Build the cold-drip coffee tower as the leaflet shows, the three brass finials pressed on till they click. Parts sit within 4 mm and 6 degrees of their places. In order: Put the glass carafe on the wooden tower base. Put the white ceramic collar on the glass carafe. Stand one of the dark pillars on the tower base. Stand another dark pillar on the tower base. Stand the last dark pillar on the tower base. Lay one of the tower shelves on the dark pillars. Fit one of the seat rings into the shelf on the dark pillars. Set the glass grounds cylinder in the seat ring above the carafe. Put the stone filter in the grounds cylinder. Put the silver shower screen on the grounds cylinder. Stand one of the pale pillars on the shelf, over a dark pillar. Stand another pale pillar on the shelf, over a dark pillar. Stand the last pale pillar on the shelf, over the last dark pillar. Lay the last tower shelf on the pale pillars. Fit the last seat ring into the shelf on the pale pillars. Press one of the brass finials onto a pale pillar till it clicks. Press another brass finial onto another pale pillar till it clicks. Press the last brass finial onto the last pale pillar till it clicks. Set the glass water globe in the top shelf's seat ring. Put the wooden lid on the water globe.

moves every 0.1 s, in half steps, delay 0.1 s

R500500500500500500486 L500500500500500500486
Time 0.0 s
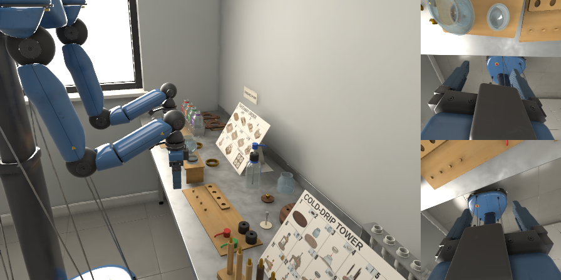C523 R468651509500600500513500401094e398616479 L453651608500600500513500401094e381617584

R511496493501500498500 L502496514499500498500
R527492483503500497500 L505488536498502494500
R544486470505498495500 L508482562497502490500
R557482458506498490500 L509476584499502488500
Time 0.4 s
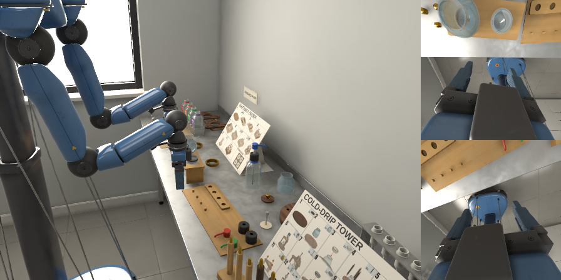C523 R472650506501600502513502401087e399616479 L454650613503600499512499401080e382617585

R563480449505498488500 L504472596501504487500
R565478442505498488500 L497470600501504487500
R561478439505498488500 L491470600503502487500
R554476438503498487500 L484470597505502486500
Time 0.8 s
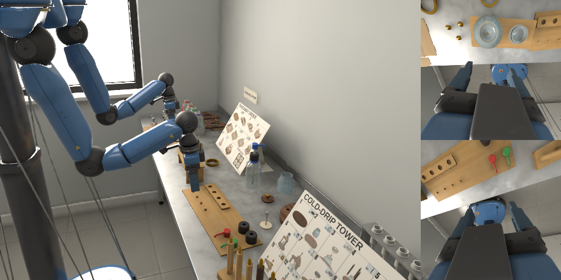C523 R486646495510599507515505401080e405615477 L455644635513599498509497400080e386615592

R544480447501498489500 L477470595505504488500
R531484459500498492500 L472470592508502490500
R518490475 L473474579508502490500
L478480557504502493500
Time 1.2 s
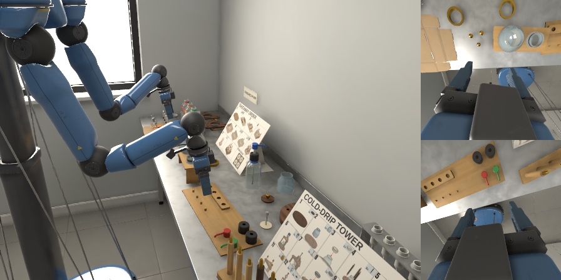C523 R495642484516598508517505402080e410613474 L450637655522598502507501400080e387613600

L486488535503500497500
hold
L498498501
hold
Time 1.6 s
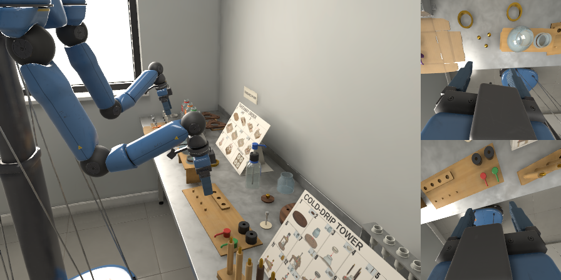C523 R495642484517598508517505402080e411613474 L447635662524597504507502400080e387612604

R500500500502500499500
hold
hold
L500500500 B502505501
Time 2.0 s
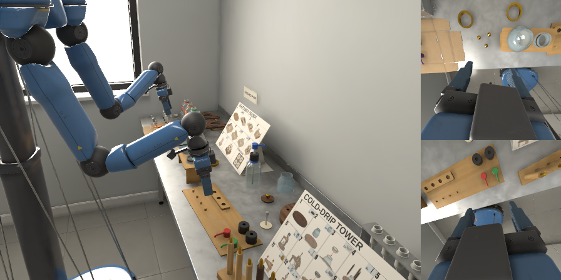C523 R495642484517598509517506402080e411613474 L447635662524597504507502400080e387612604

B506512503
B510521505
B513528506
R503500510 B516535508
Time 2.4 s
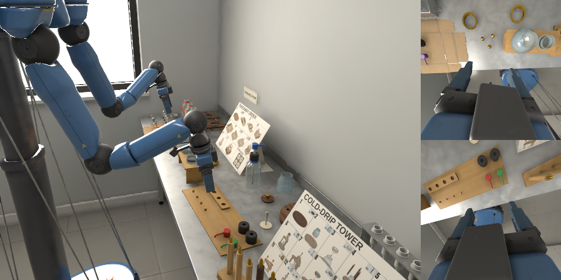C523 R497642491517598509518506402080e413613479 L447634668524597505508503400080e388612609

B520542509
B522548511
B524552511
B526555512
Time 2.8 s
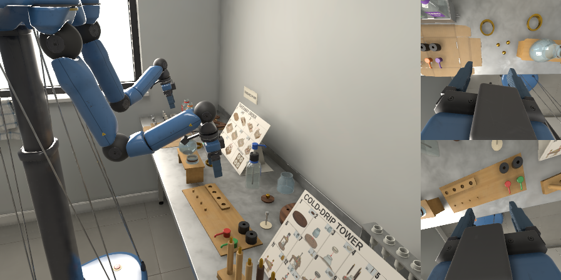C523 R505642517516598509521506402080e420613500 L450635693524597505511503401080e392612629

B527558513
B528560514
B528562514
B528562514
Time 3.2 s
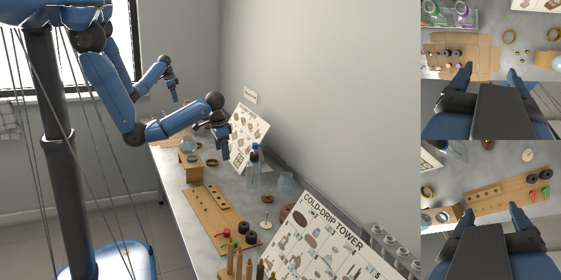C523 R514642550516598510525506403080e429613530 L451635724524597506515503401080e396612658

B528560514
B527558513
B525555512
B523551512
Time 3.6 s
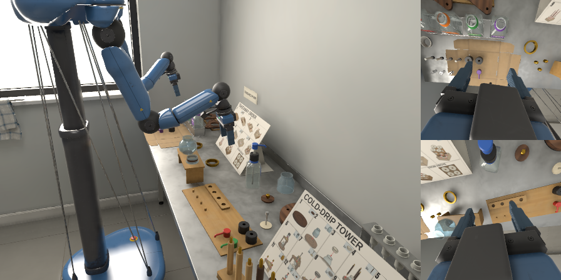C523 R521642586516598510529506404080e438613562 L451635757523597507519502402080e399612688

B522546511
B519539509
B516533507
B512526506
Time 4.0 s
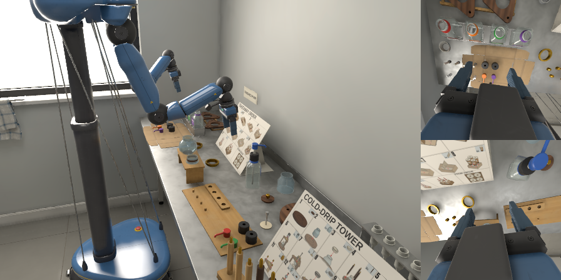C523 R526642612515598511532505405080e443613586 L451636781523597507522502402080e400612711

B509519504
B505511503
hold
hold
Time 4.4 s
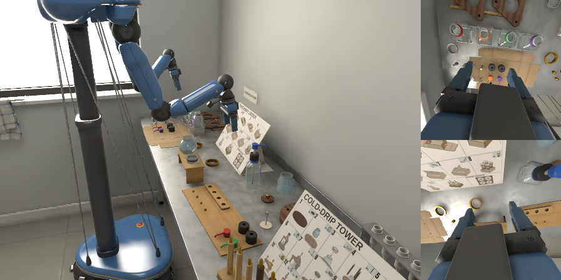C523 R527642622515598511533505406080e445613597 L450636789523597508523502403080e401612721

hold
hold
hold
hold
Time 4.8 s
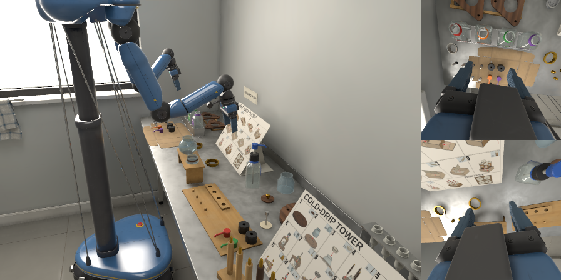C523 R527642620515598511533506406080e445613597 L450635788523597508523503403080e400612721

hold
R500506500e500508500 L500508500e500508500
R499518498e500520500 L499518498e500520500
R499530496e500532500 L499528496e500532500
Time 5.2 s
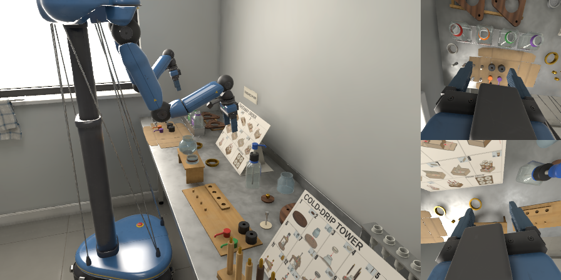C523 R527643621515598511533506406080e445614597 L450637789523597508523502403080e400613721

R499540498e500538500 L499536498e500538500
R500548500e498542499 L500548500e499542498
R501550502e498542499 L501550502e499542496
R501546502e498540501 L501546502e499542498
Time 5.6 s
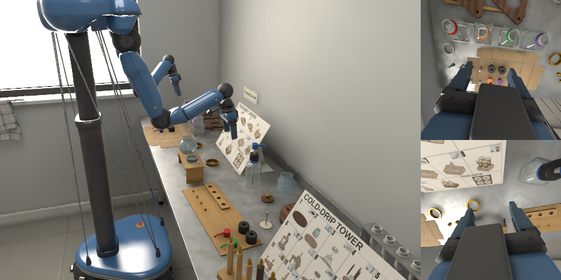C523 R527653620515598511533506406080e445622597 L450646788523597508523502403080e400621721

R500540500e500540500 L500542500e499540498
R499536498e500540500 L499536498e500540500
R499536498e500540500 L499536498e500540500
R500540500e500540500 L500538500e500540500
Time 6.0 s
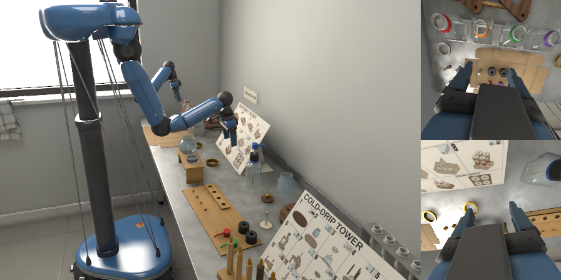C523 R527662621515598511533506406080e445631597 L450655788523597508523502403080e400630721

R500542500e500540500 L498542501e500540500
R500538500e500540500 L498538501e501540502
R500536500e500540500 L500536500e501540502
R500538500e500540500 L500538500e500540500
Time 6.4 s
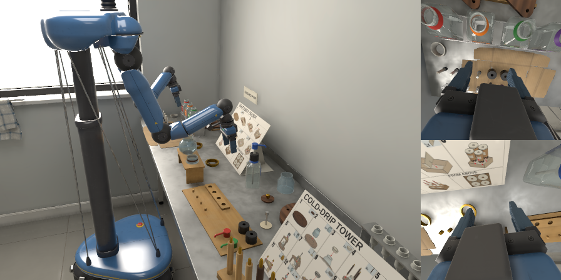C523 R527671621515598511533506406080e445640597 L450664788523597508523502403080e400639721

R498538501e500540500 L500540500e500540500
R498538501e500540500 L500538500e500540500
R500538500e500540500 L500538500e500540500
R500540500e500540500 L500540500e500540500
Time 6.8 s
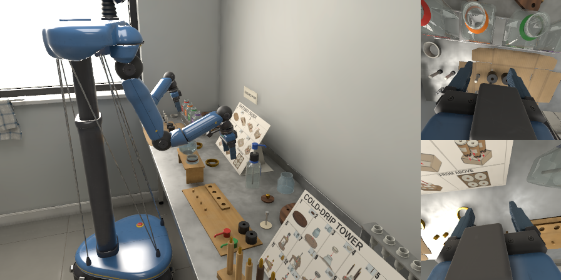C523 R527680621515598511533506406080e445649597 L450673788523597508523502403080e400648721

R500536500e502540499 L500536500e501540502
R500528500e504538501 L500526500e503538505
R500514500e504524501 L500514500e503524503
hold
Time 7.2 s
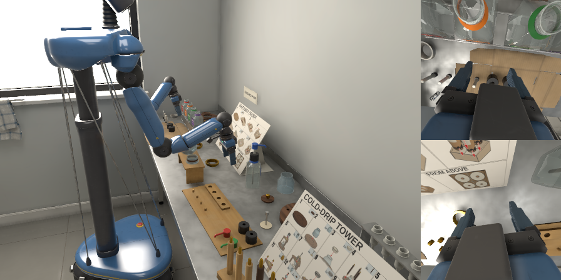C523 R527687621515598511533506406080e445657597 L450680789523597508523502403080e400657721

hold
hold
hold
hold
R515482500501500496500 L491500521504498499500
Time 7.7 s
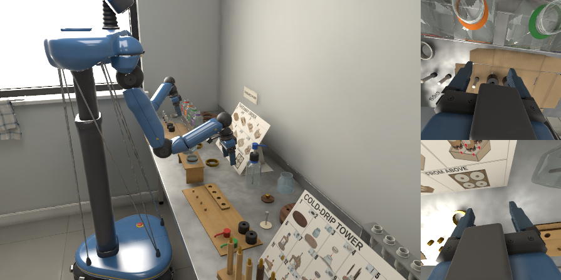C523 R527687621515598511533506406080e445658597 L450680789523597508523502403080e400658721

R529458499502500491500 L483500546505496497500
R539434498502498485500 L477510570501494498500
R547418498503498481500 L472520590498492501500
R546410494503498479500 L474522598499490502500
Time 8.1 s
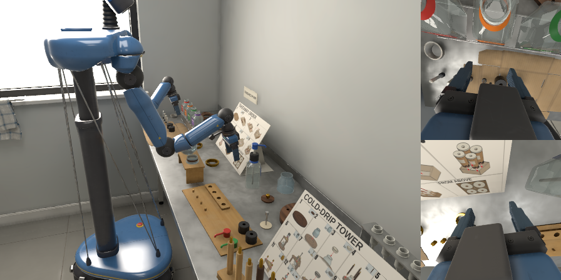C523 R532678620522597513534505406080e449657598 L447681798524596510526504403080e400656726

R543408491505496478500 L479522601499486502500
R541406483504496476500 L479520603498484501500
R540406477504496476500 L481518602500482500500
R545416468503496479500 L480518600499480498500
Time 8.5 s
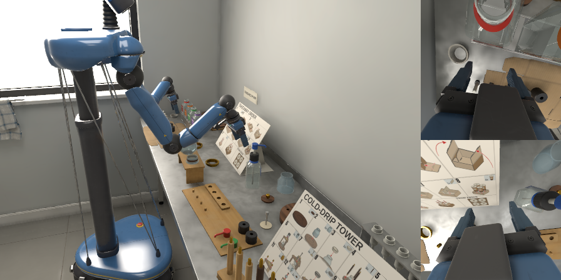C523 R542658618538591516537501407080e458653598 L442687820522597510535502406080e402648741

R557430458499496482500 L481522596499478498500
R570452453497498488500 L487528571499480498500
R580476450497498497500 L495530545501484498500
R584496449497498503500 L499518521
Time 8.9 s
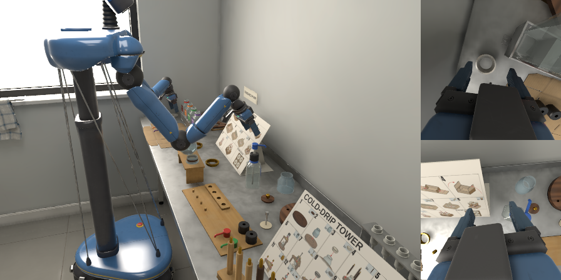C523 R555642610549586517539496408080e468647595 L438692840522597512549500413080e403636756

R583510447498500507500
R581522446498502509500
R577532445497504511500
R568544445497504511500
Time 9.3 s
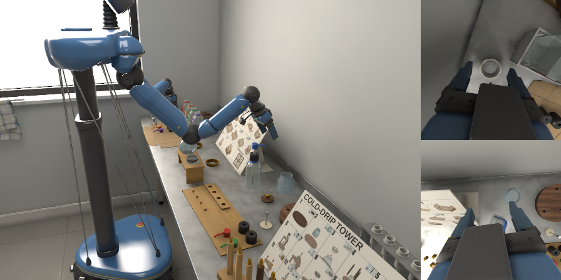C523 R573644598545588516540497408080e481636589 L438694842522597514552500414080e403634758

R560556445499506511500
R549570448499508511500
R537580453500508508500
R523588461501510504500
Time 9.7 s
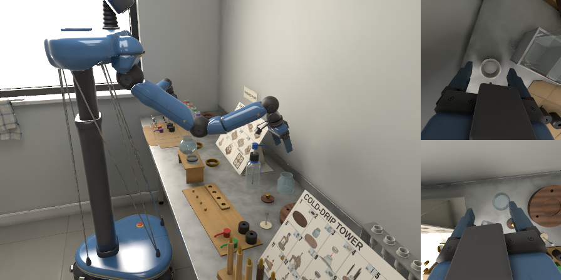C523 R587656586537592513536499407080e489626584 L438694842522597514552500414080e403635758

R511588472501510502500
R502574483500508500500
R497554490499506498500
R497530497
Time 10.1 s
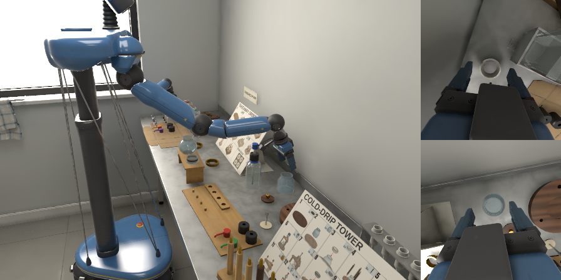C523 R591674579535593512530501405080e490624582 L438694842522597514552501414080e403635757

R498508501500502500500
hold
hold
R502522501 L497520497498498499500
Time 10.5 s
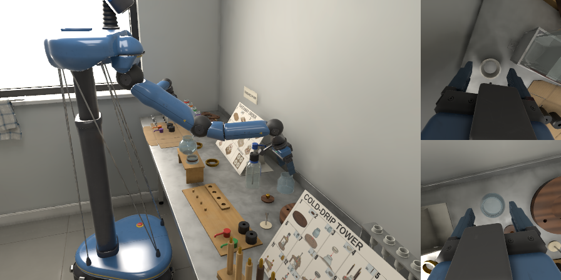C523 R590677579536593511528500404080e490625582 L438694842522597514552500414080e403635757

R507542502 L495540495
R505540503 L495540497
R502528501 L499530498
R498516501 L500516500
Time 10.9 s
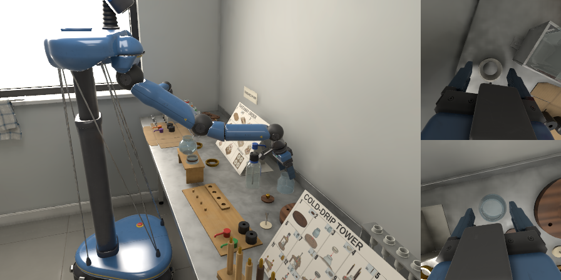C523 R591684579536593511528500404080e491623582 L437701842522597513552499415080e403634758

R498506499
hold
hold
R500498500498500501460 L500500500500500500460
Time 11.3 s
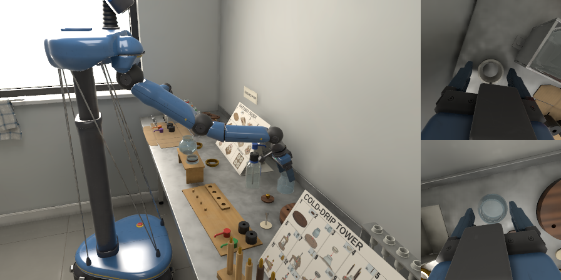C523 R591686579536593511528500404080e491623582 L437703842522597513552499415080e403634758

R500500500498500501460 L500500500500500500460
R500500500500500500460 L500500500500500500460
R500500500500500500460 L500500500500500500460
R500498500500500500460 L499500498500500500460
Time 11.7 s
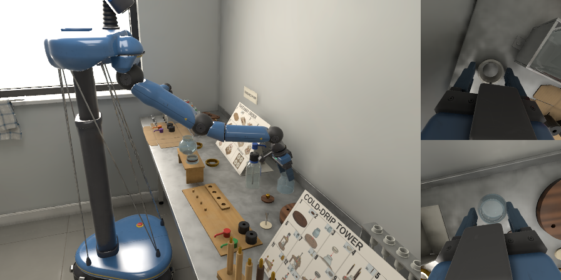C523 R591687579536593510528500404060e491623582 L437703842522597513552499415060e403634758

R500500500500500500490 L500500500500500500490
R500500500500500500490 L500500500500500500490
R500500500500500500490 L500500500500500500490
hold
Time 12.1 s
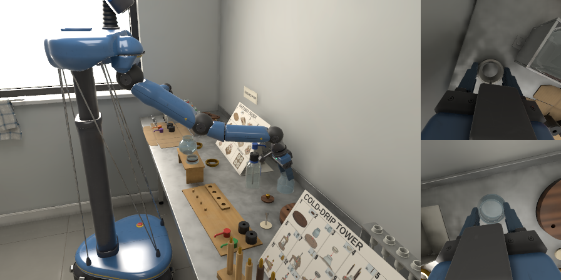C523 R591687579536593510528500404056e491623582 L437703842522597513552499415056e403634758

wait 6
R498500499
L499500498
R499500498
hold
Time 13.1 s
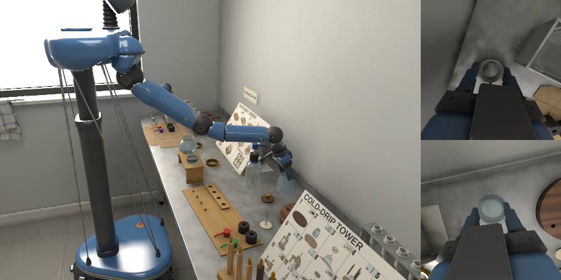C523 R591687579536593510528500404056e491623582 L437703841522597513552499415056e403634758

R499500498
hold
R500496500 L500496500
R502474501 L500476500
R505444503500498500500 L501448502500502500500
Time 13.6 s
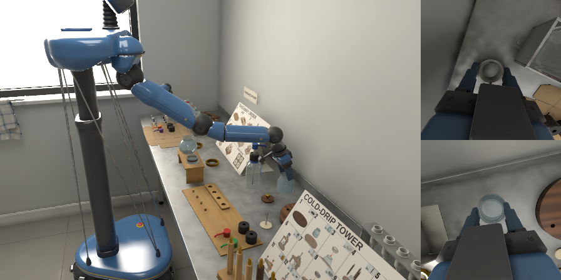C523 R591686579536593510528500404056e491623582 L437703841522597513552499415056e403634758

R504416507 L502422499500504500500
R505398511499498498500 L502408491500506500500
R505392513 L498414468500506500500
R504392515 L493430448500506500500
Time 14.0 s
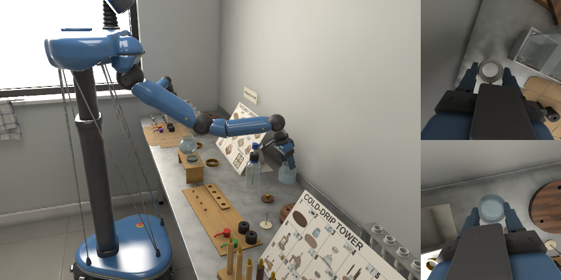C523 R592670581536593510529499404056e492622582 L438687841522597513550500413056e403636757

R499392519 L485462450501506502500
R493392522498500501500 L478490462
R487392522498502501500 L484502479
R481392523
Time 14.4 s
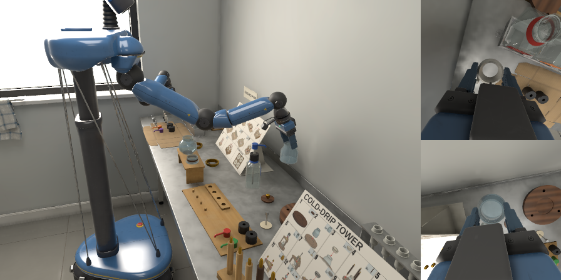C523 R592646584536593510530499404056e495617584 L435678831522597513547501412056e400643750

R475398523499504498500 L498500501
R473404522498504499500
R473424515
R478444510500502500500
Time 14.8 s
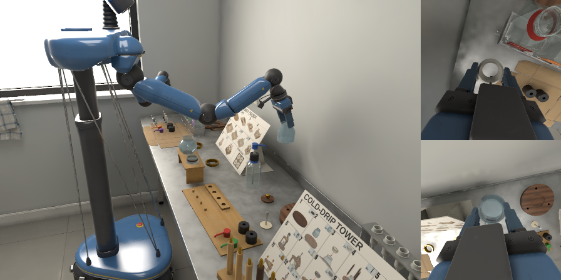C523 R587624590537593508527497404056e498612587 L434678830522597512547500412056e400643749

R487472505
hold
hold
hold
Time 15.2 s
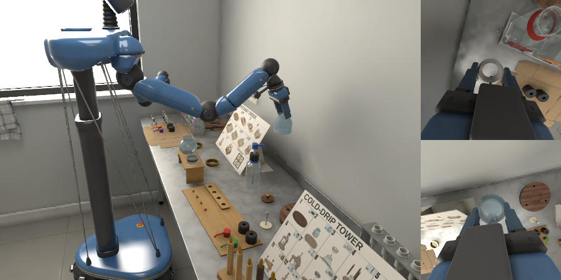C523 R584616591537593507526497403056e499610588 L434678830522597512547500412056e400643749

hold
B500498500
B500493500
B500487500
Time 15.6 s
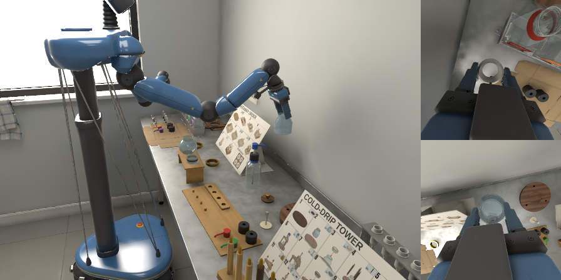C523 R584616591537593507526497404056e499610588 L434678830522597512547500412056e400643749

B499480500
B499473500
B500467500
B500462500
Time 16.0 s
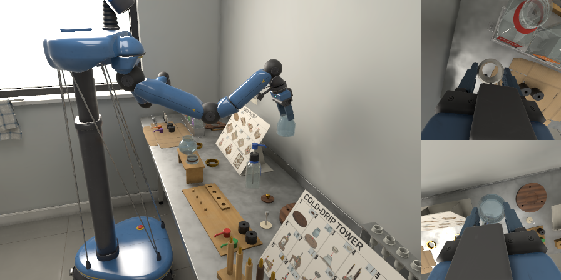C523 R586616583537593507526497404056e501610580 L436679822522597512547500412056e402643741

B500457500
B499452500
B499447500
B499443500
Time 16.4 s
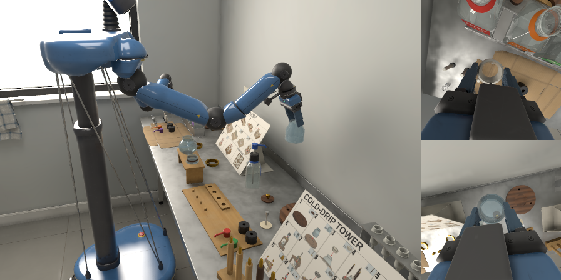C523 R592616565537593507526497404056e506610562 L442678804522597512547500412056e408643723

B500440500
B500438500
B500435500
B499434500
